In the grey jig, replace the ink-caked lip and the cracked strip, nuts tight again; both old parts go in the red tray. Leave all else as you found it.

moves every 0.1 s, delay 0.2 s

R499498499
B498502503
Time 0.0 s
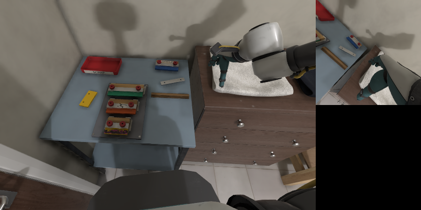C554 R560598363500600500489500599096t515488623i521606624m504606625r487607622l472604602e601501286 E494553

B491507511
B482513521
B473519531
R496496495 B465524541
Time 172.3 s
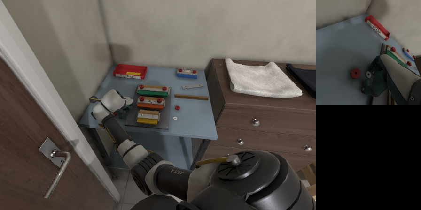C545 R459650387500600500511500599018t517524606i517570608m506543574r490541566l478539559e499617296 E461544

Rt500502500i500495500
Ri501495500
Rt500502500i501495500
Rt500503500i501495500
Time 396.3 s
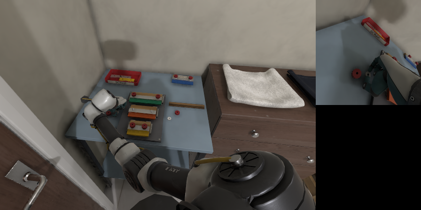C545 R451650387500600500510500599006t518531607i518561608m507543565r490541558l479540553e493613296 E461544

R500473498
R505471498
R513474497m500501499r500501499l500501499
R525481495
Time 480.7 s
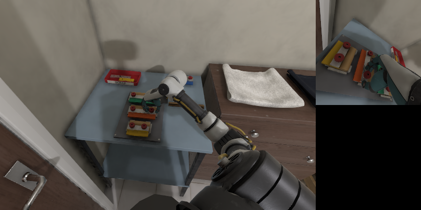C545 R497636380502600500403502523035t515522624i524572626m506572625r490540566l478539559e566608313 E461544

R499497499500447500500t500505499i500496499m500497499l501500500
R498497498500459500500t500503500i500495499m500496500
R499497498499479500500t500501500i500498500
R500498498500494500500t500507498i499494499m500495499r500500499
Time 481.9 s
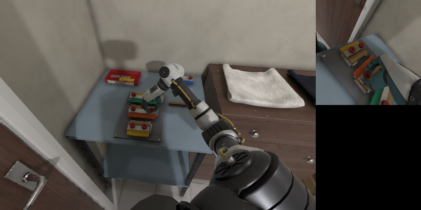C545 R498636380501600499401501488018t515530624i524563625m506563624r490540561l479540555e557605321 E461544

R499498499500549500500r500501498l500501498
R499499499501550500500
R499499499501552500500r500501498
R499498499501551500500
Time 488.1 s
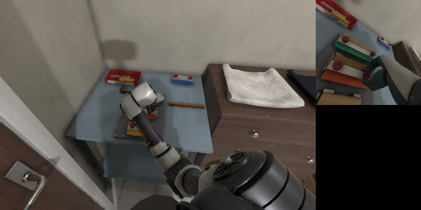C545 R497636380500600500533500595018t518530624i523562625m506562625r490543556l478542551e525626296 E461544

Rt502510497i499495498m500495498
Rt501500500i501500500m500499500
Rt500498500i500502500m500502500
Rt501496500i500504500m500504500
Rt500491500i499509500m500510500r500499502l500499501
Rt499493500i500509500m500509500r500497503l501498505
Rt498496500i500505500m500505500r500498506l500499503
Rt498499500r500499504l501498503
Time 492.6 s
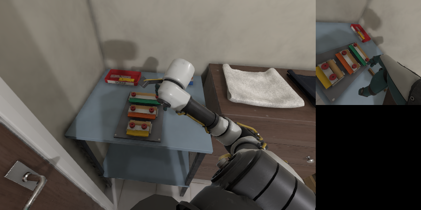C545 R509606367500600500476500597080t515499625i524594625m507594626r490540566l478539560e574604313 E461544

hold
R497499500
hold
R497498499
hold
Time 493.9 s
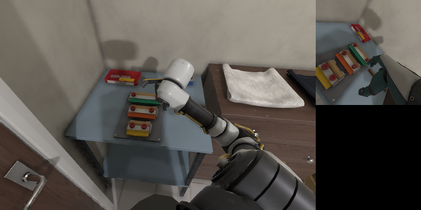C545 R508606368500600500476500597080t515499625i524594625m507594626r490540566l478539560e572605313 E461544

hold
hold
hold
hold
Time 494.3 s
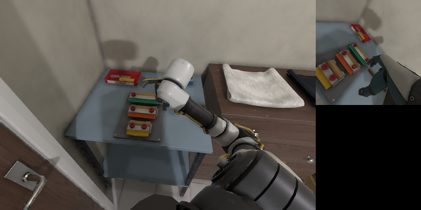C545 R508606368500600500476500597080t515499625i524594625m507594626r490540566l478539560e572605313 E461544

done
